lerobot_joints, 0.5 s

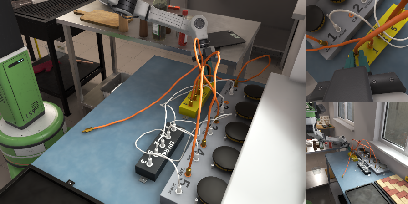R joints -69 55 79 45 -95 -60 78, 881 294 77, 47 -38 -80, -64 -77 0, 13. Torso joints 591. Base. Camera 1152 -726 721, -37 70 -61, 88 48 1
{"j1.pos": -69.2, "j2.pos": 55.0, "j3.pos": 79.1, "j4.pos": 45.1, "j5.pos": -95.5, "j6.pos": -59.6, "j7.pos": 78.4, "grip.pos": 14, "t1.pos": 590.9, "forward.pos": 0.0, "left.pos": 0.0, "turn_left.pos": 0.0}

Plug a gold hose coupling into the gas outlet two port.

{"j1.pos": -72.1, "j2.pos": 54.7, "j3.pos": 80.5, "j4.pos": 48.4, "j5.pos": -95.3, "j6.pos": -59.9, "j7.pos": 77.5, "grip.pos": 0, "t1.pos": 591.1, "forward.pos": 0.1, "left.pos": 0.0, "turn_left.pos": 0.0}
